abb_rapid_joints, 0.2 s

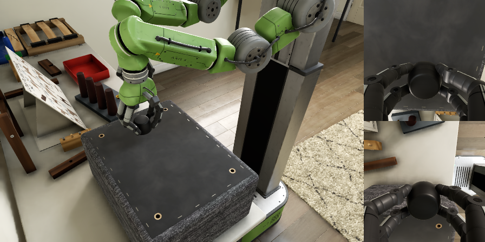R joints -5 -26 71 61 129 136 -48, 456 -164 252, 0 1 -100, -100 -3 0, 33, tips 19 -26 145, 18 24 145, -18 24 145, -18 -26 145. L joints -18 17 27 66 124 142 -36, 550 49 256, 0 0 -100, 100 4 0, 31, tips 19 23 145, 18 -24 146, -18 -25 146, -18 26 146. Torso joints 847. Base. Camera 783 589 744, -43 -64 -64, -82 57 0
T_ROB_R: MoveAbsJ [-4.9,-25.6,71.1,61.4,129.1,136.2,-48.0], vmax, fine, tool0;
T_ROB_R: g_MoveTo 33.5;
T_ROB_R: Set_thumb [19.5,-25.5,144.6];
T_ROB_R: Set_index [18.4,23.9,144.8];
T_ROB_R: Set_middle [-18.4,23.6,144.8];
T_ROB_R: Set_ring [-18.4,-26.3,145.2];
T_ROB_L: MoveAbsJ [-17.7,16.8,27.3,66.1,124.1,142.3,-36.1], vmax, fine, tool0;
T_ROB_L: g_MoveTo 31.2;
T_ROB_L: Set_thumb [19.3,23.2,145.3];
T_ROB_L: Set_index [18.4,-24.1,145.6];
T_ROB_L: Set_middle [-18.4,-25.4,145.8];
T_ROB_L: Set_ring [-18.4,25.8,145.6];
Set_torso [847.5];
Set_base [0.0,0.0,0.0];

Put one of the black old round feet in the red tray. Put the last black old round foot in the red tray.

T_ROB_R: MoveAbsJ [-1.2,-23.8,71.2,59.4,129.2,135.8,-51.6], vmax, fine, tool0;
T_ROB_R: g_MoveTo 18.8;
T_ROB_R: Set_thumb [18.3,14.4,122.6];
T_ROB_R: Set_index [20.4,-30.1,103.8];
T_ROB_R: Set_middle [-16.4,-30.4,103.8];
T_ROB_R: Set_ring [-16.4,30.7,102.2];
T_ROB_L: MoveAbsJ [-24.0,17.3,26.6,66.5,123.8,143.1,-30.3], vmax, fine, tool0;
T_ROB_L: g_MoveTo 16.1;
T_ROB_L: Set_thumb [17.5,-19.0,120.2];
T_ROB_L: Set_index [19.4,31.9,101.6];
T_ROB_L: Set_middle [-17.4,32.6,100.8];
T_ROB_L: Set_ring [-17.4,-32.2,101.6];
Set_base [0.2,-0.2,0.0];
